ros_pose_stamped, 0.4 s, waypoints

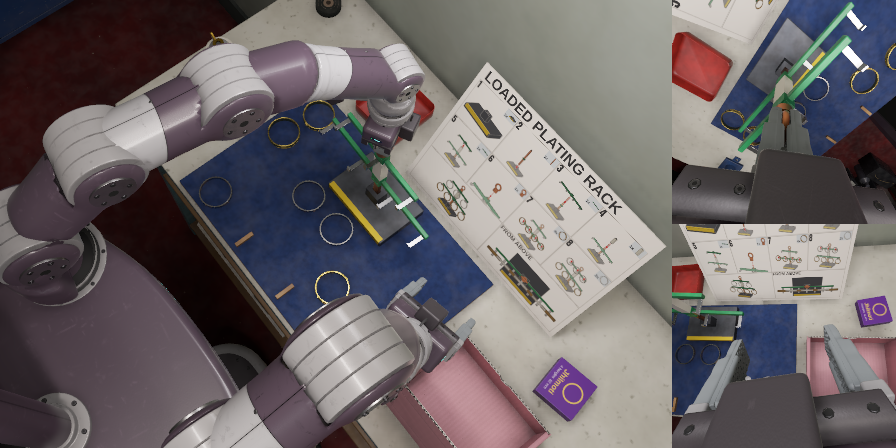R 446 -177 321, 68 11 -72, 17 -99 0, 80. L 569 93 263, 0 0 -100, -90 -44 0, 7. Base. Camera 165 -273 1387, 21 26 -94, 78 -62 1
right_pose: {position: {x: 0.4460, y: -0.1766, z: 0.3207}, orientation: {x: -0.925, y: -0.077, z: -0.370, w: 0.031}}
right_gripper: {position: 0.0797}
left_pose: {position: {x: 0.5689, y: 0.0933, z: 0.2630}, orientation: {x: -0.850, y: 0.527, z: 0.000, w: 0.000}}
left_gripper: {position: 0.0066}
base: {forward: 0.0000, left: 0.0000, turn_left: 0.000}

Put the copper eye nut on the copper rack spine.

right_pose: {position: {x: 0.4462, y: -0.1766, z: 0.3207}, orientation: {x: -0.925, y: -0.077, z: -0.370, w: 0.031}}
left_pose: {position: {x: 0.5688, y: 0.0936, z: 0.2610}, orientation: {x: -0.564, y: 0.826, z: 0.001, w: 0.000}}
left_gripper: {position: 0.0000}
base: {forward: 0.0000, left: -0.0001, turn_left: 0.000}
